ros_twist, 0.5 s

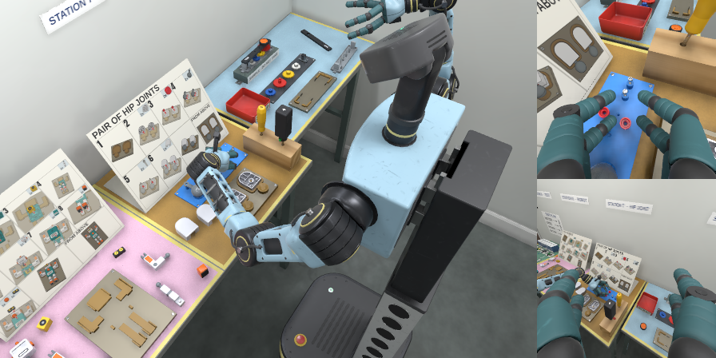R 327 -329 520, 84 45 -29, 49 -87 7, 112, tips 19 -66 131, 19 66 131, -19 66 131, -19 -66 131. L 576 -59 60, 26 -72 -64, -94 -34 0, 26, tips 19 21 131, 19 -21 131, -19 -21 131, -19 21 131. Base. Camera -69 662 1155, 34 -52 -79, -84 -55 0

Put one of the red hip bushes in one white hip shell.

right_twist: {linear: {x: 0.000, y: 0.000, z: 0.000}, angular: {x: 0.00, y: 0.00, z: 0.00}}
right_gripper: {position: 0.112}
right_thumb: {thumb_x: 0.000, thumb_y: 0.000, thumb_z: 0.000}
right_index: {index_x: 0.000, index_y: 0.000, index_z: 0.000}
right_middle: {middle_x: 0.000, middle_y: 0.000, middle_z: 0.000}
right_ring: {ring_x: 0.000, ring_y: 0.000, ring_z: 0.000}
left_twist: {linear: {x: 0.003, y: -0.004, z: -0.038}, angular: {x: 0.00, y: 0.00, z: 0.00}}
left_gripper: {position: 0.025}
left_thumb: {thumb_x: 0.000, thumb_y: -0.004, thumb_z: 0.000}
left_index: {index_x: 0.000, index_y: 0.006, index_z: 0.001}
left_middle: {middle_x: 0.000, middle_y: 0.005, middle_z: 0.001}
left_ring: {ring_x: 0.000, ring_y: -0.006, ring_z: 0.001}
cmd_vel: {linear: {x: 0.000, y: 0.000}, angular: {z: 0.000}}
